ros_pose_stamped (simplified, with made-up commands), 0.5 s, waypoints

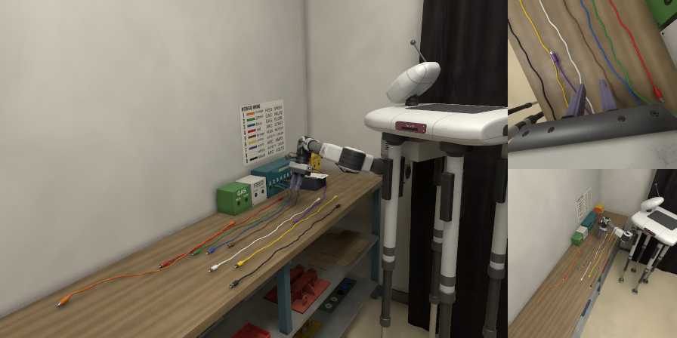R 496 389 117, -10 41 -91, 97 24 0, 26. Base. Camera -928 1254 668, 88 -40 -26, -43 -90 -7
pose: {position: {x: 0.4956, y: 0.3895, z: 0.1173}, orientation: {x: -0.603, y: -0.768, z: -0.135, w: 0.170}}
gripper: {position: 0.0256}
base: {forward: 0.0000, left: 0.0000, turn_left: 0.000}

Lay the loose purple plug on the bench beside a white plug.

pose: {position: {x: 0.4820, y: 0.4037, z: 0.1180}, orientation: {x: -0.591, y: -0.777, z: -0.133, w: 0.175}}
